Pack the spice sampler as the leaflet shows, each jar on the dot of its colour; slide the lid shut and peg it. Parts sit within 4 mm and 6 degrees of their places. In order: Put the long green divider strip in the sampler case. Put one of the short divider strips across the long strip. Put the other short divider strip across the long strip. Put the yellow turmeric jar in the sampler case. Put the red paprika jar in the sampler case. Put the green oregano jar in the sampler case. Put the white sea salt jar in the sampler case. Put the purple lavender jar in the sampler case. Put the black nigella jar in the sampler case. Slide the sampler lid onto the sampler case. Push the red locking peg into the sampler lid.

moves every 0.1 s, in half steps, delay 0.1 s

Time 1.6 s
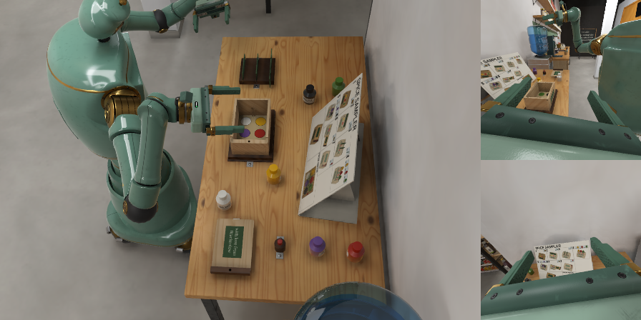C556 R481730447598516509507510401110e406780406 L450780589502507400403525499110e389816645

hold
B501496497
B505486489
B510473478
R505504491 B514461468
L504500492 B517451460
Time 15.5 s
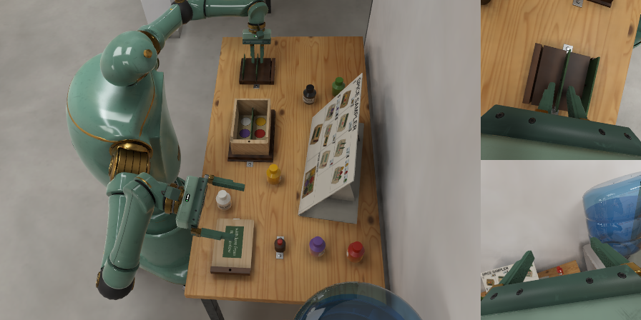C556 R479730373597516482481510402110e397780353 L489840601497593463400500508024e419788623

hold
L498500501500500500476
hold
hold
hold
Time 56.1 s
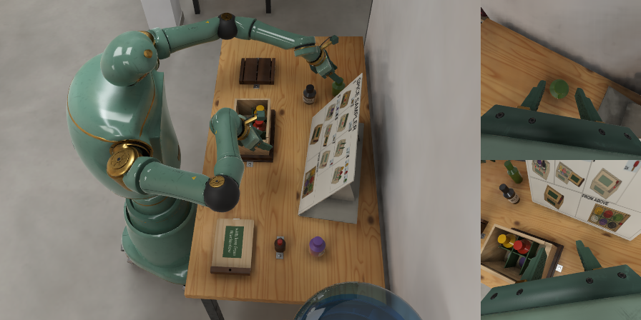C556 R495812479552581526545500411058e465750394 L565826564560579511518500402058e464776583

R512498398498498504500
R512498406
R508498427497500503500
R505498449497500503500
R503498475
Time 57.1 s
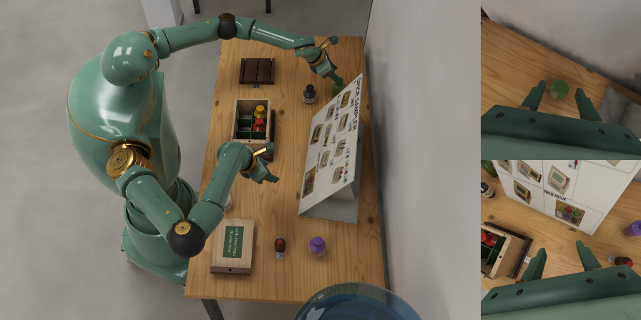C556 R499811450548584525547500412058e446755370 L565826564560579511518500402058e464776583

L499496498
hold
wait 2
L503518500
L508536501
L510546500
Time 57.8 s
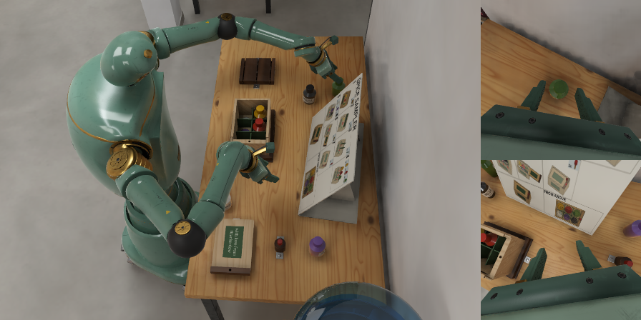C556 R499811450548584525547500412058e446755370 L565826564560579511518500402058e464777583

L509540498500500500460
L504524499500500500460
L502508499500500497463
hold
hold
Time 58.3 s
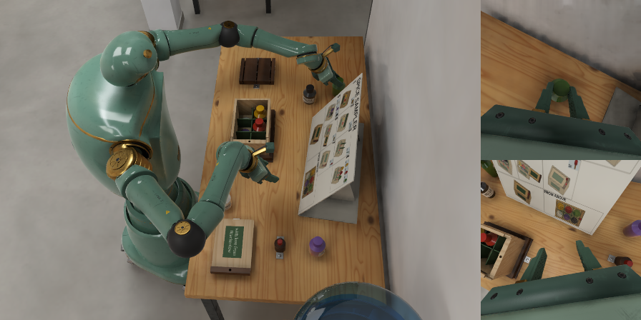C556 R499811450549584525547500412058e446755370 L567835564560579511518500402029e465781578

L498474501
L496442501500502500500
L495408497500512500500
L486394488500522500500
L467396475500528500500
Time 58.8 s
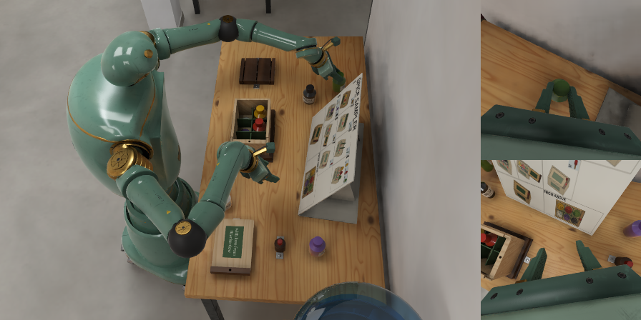C556 R499811450548584525547500412058e446755370 L567825564561579509515500401029e465776582

L447412463500530500500
L425440448498532501500
L410464439498532501500
L403486434500530500500
L401496431500530500500e469492541
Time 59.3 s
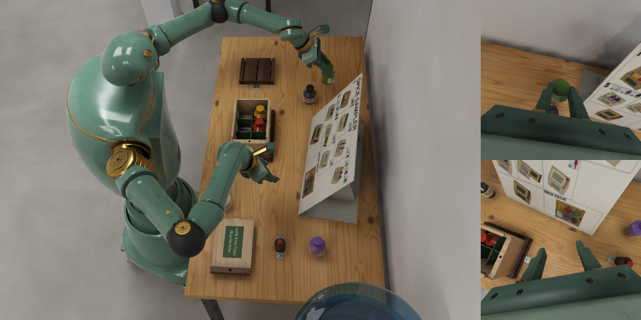C556 R499811450548584525547500412058e446755370 L552806553562578493488500401029e457767596

L401502431500530503500e470494537
Re501492502 L399502432500532503500e477496526
L399502432498532501500
L399498432498530501500
L398502431498530501500
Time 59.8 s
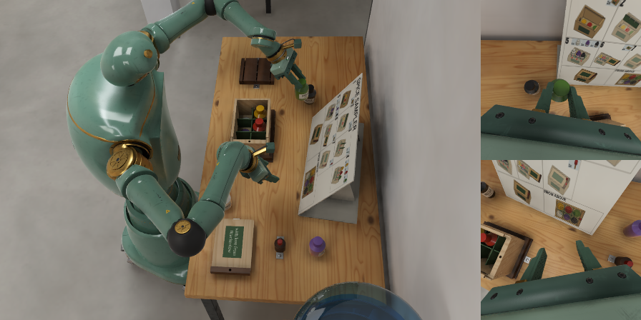C556 R499811450548584525547500412058e446754370 L529805537558579478464501407029e450766605

L398502431500532500500
L399502432501532502500
L398502434501530502500
L400500434498530501500e508494491
L407500439498528501500
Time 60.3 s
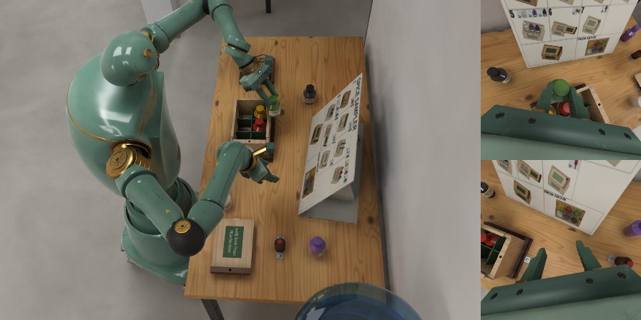C556 R499811451548584525547500412058e446754370 L500806518549579462438501421029e449766606

L427500454498522501500
L451500468500516500500
L473500483
L489500493
hold
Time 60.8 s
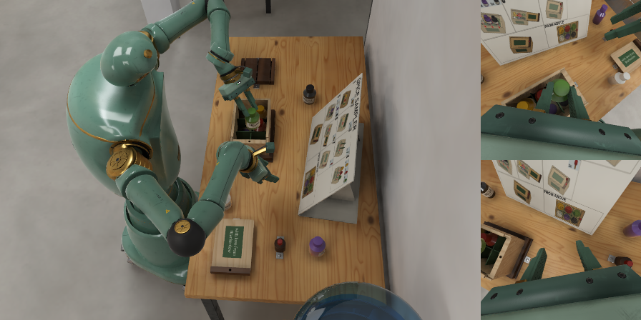C556 R499811450548584525547500412058e446754370 L484806507542579454426500433029e451765603

hold
L507512492499502498500
L513526484497502497500
L520536476495500497500
L521542475495500497500
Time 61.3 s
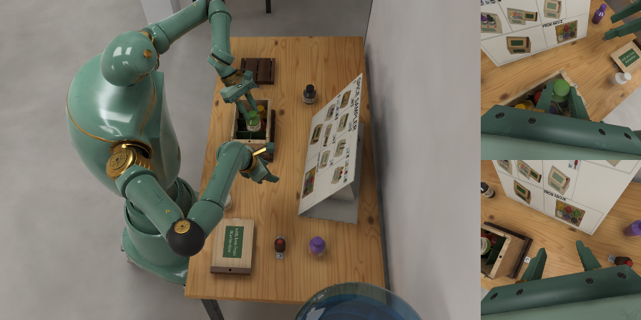C556 R499811450549584525547500412058e446754370 L485809505542578453425500434029e453767602

L513548484
L503554495
L498560501
L498562501499500498500e496534498
L497558500
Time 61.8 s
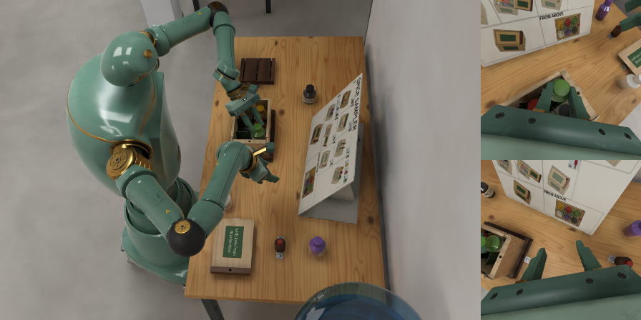C556 R499811450548584525547500412058e446754370 L489823502543576452425500434029e454777600

L497548500
L498528501
hold
hold
hold
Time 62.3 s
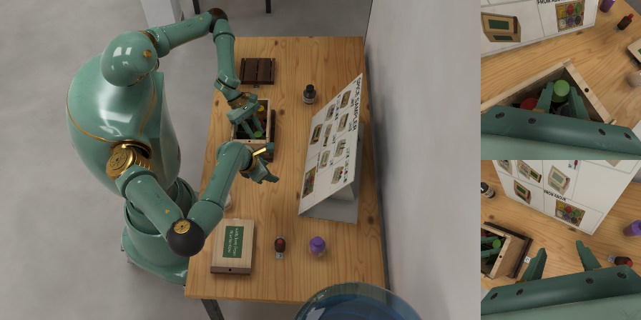C556 R499811450549584525547500412058e446754370 L488832501544575451425500434029e453783599

L498506501501498502510
L498506501501498502505
hold
hold
hold
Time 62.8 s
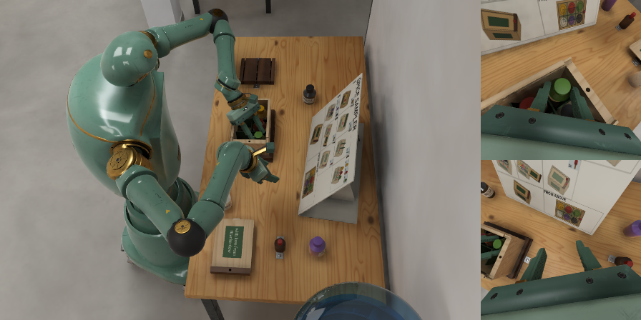C556 R499811450548584525547500412058e446754370 L488833502543576452426500433039e453783599

hold
L498496501
L500482500
L500464500
L499444498499502498500
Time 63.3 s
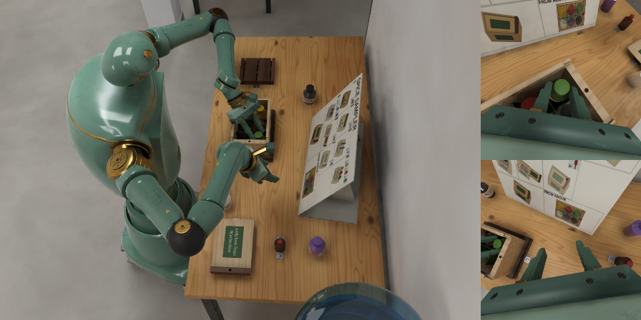C556 R499811450548584525547500412058e446754370 L488831502544576452426500433034e454782599

L501428504499500498524
L508422529501494502500
L515428557503488503500e472446538
L523454586503484503500e451460555
L529482605504482505500
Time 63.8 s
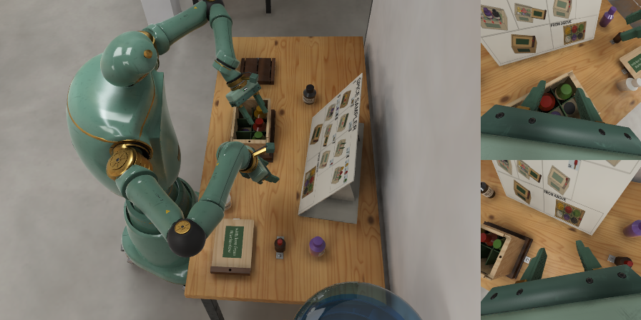C556 R499811450548584525547500412058e446754370 L490814508545576454428500430058e451772604

L530496614502482506500
L532496616504484505500
L532498616504484505500
L530496614504482505500
L530496614504482505500
